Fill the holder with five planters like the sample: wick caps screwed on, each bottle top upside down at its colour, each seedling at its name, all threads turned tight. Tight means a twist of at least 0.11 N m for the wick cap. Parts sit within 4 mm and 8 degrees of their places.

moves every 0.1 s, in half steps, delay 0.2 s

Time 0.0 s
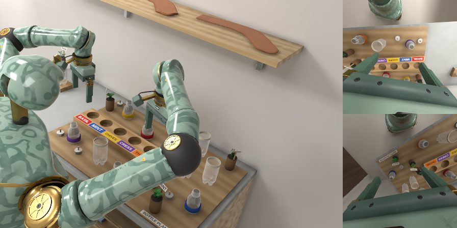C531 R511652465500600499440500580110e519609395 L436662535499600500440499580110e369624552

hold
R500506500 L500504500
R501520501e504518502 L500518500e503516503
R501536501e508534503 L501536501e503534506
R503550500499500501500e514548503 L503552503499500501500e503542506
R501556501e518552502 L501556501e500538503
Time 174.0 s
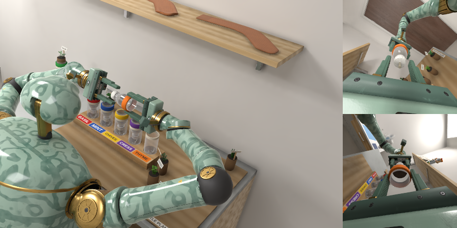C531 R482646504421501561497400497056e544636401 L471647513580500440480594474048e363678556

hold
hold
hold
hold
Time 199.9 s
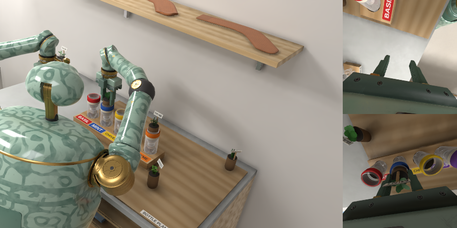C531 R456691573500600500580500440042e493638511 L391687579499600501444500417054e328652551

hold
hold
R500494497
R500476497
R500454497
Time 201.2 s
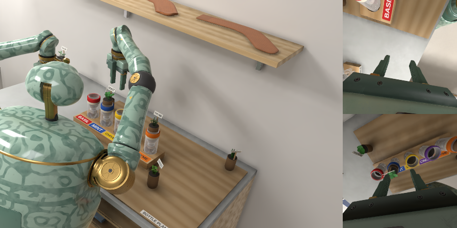C531 R469668569500600500566500424055e496627504 L391687579499600501444500417054e328652551

R617524461500556500500
R619524460500558500500
R619524460499558499500
R619524460499558499500
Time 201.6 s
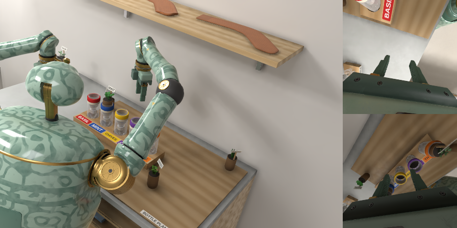C531 R494674561500600500529500404055e519627494 L391687579499600500444500417054e328652551

R617524461499556499500
R617524461500556500500
R617524461500556500500
R620524461499556499500
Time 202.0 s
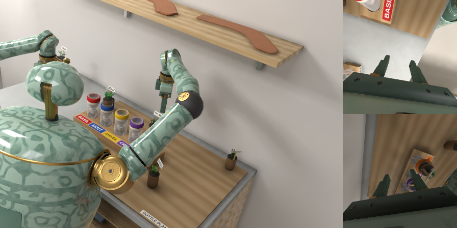C531 R520679553500600500487500401055e533630483 L391687579499600501444500417054e328652551

R619524463499556499500
R617524461500556500500
R617524461500556500500
R617524461499558499500
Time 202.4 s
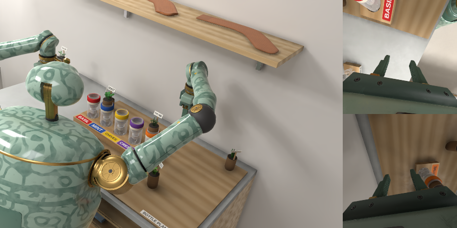C531 R545685545499600499447499415055e543635473 L391687579499600501444500417054e328652551

R617524461499558499500
R616524463499556499500e518540502
R612522464500552497500
R602522468500548497500
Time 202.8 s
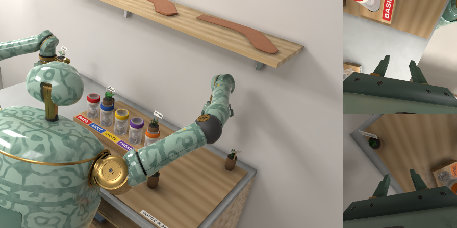C531 R573691536499600499414499449055e549643469 L391687579499600501444500417054e328652551

R576514476500536497500
R553510483500526500500
R526504492
R509500497500504497500
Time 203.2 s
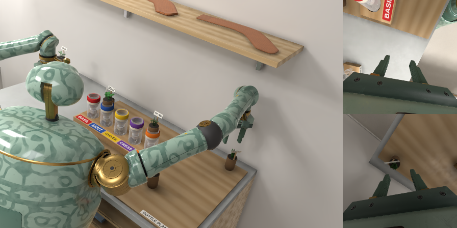C531 R592695530499600499403499476055e550648473 L391687579499600501444500417054e328652551

R500498500500500497500
hold
R499498501
hold
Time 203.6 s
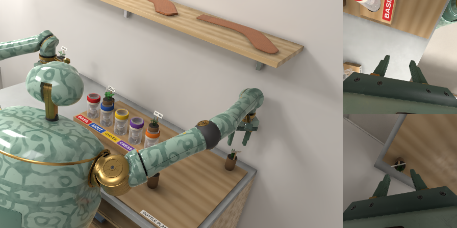C531 R595695529500600499402500482055e549650474 L391687579499600501444500417054e328652551

R499502499
R499520499
R499544499
R500568500
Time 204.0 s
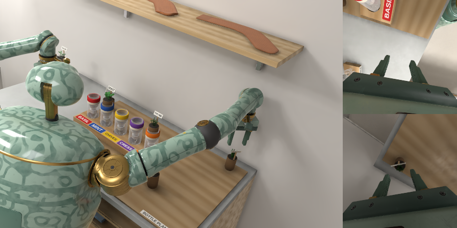C531 R595695530500600499402500482055e549650475 L391687579499600501444500417054e328652551

R501580499
R499570499
R499550499
R499526499
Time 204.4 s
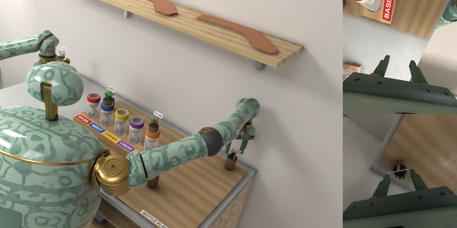C531 R595709530500600499402500482055e552655472 L391687579499600501444500417054e328652551

hold
hold
R501498499500500500497
hold
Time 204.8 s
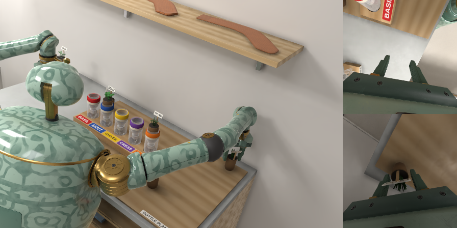C531 R595716529500600499402500482055e553659470 L391687579499600501444500417054e328652551

R499498499500500500497
hold
R499498499500500500497
hold
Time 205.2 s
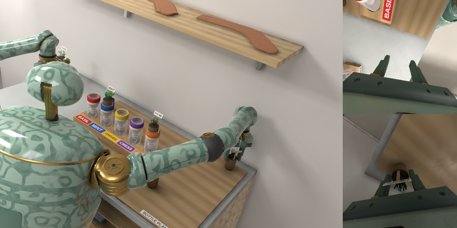C531 R595716529500600499402500482049e553659470 L391687579499600501444500417054e328652551

R500500500500500500497
hold
R499498499500500500497
hold
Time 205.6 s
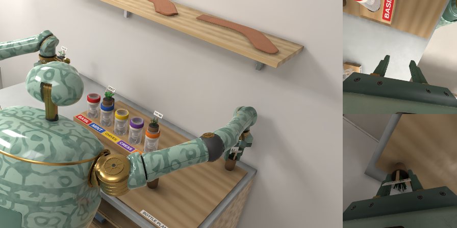C531 R595716529500600499402500482043e553659471 L391687579499600501444500417054e328652551

hold
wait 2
R494480503500496500500
R484460509500488500500
R457446524500472500500
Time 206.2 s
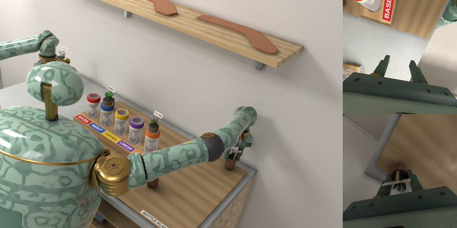C531 R595715529500600499402499482042e553658470 L391687579499600501444500417054e328652551

R429440539500458500500
R414438548500446500500
R406438552500442500500
R405438553501440501500
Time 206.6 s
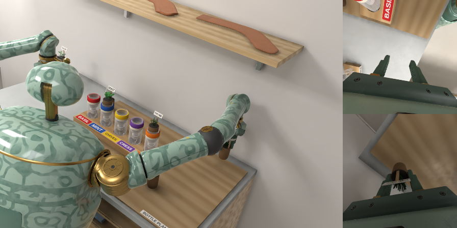C531 R584704536500600499409500459042e552653471 L391687579499600501444500417054e328652551

R402436556501438501500
R402436553500438500500
R403438552500440500500
R401440552500440500500
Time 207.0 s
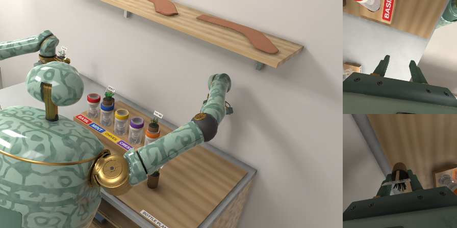C531 R564691547500600499436500423042e546644477 L391687579499600501444500417054e328652551

R398444549501438501500
R391452539501436501500
R385464526500436500500
R378478516500436500500
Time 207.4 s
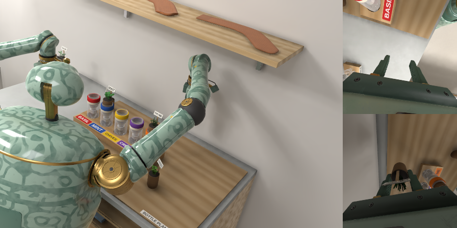C531 R542679558500600500476500403042e535637486 L391687579499600501444500417054e328652551

R374488506500438500500
R374494500500440503500
R376496496500440503500
R374498494500438500500
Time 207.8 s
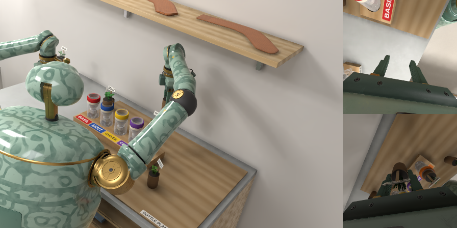C531 R516675561501600499522499403042e528632491 L391687579499600501444500417054e328652551

R374500494500440500500
R380500495501444501500
R391500495501448501500
R419498496500462500500
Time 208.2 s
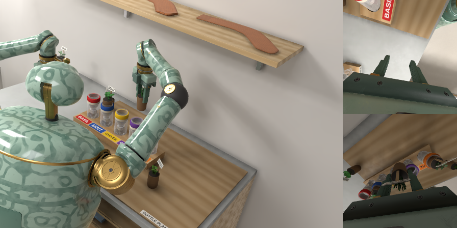C531 R487675560501600500567499425042e518629496 L391687579499600501444500417054e328652551

R445498497499474501500
R472498499500486503500
hold
hold
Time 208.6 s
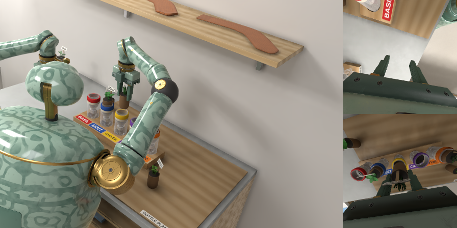C531 R474675560501600499581499441042e512629499 L391687579499600501444500417054e328652551

hold
R499520499500502500500
R499542496
R500554497
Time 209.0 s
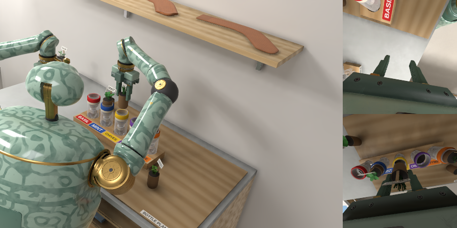C531 R474675560500600500581500441042e512629499 L391687579499600501444500417054e328652551

R501556499
R499552499
R499542499
R501522499
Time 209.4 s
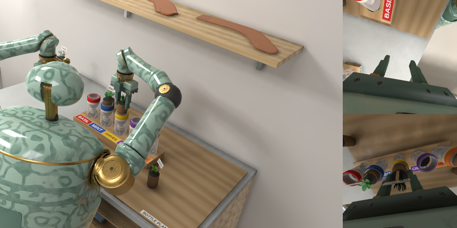C531 R474687560500600499581500441042e516634501 L391687579499600501444500417054e328652551

R501506499
hold
R499500499
R499500499500500500513
hold
